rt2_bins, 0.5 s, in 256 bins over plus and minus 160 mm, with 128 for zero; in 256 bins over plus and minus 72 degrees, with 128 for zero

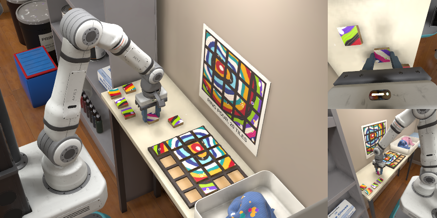R 438 79 819, 0 5 -100, -100 1 0, 44. Camera -172 -1079 2057, 37 64 -68, 87 -50 0

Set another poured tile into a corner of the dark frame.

0 128 127 139 128 128 129 174
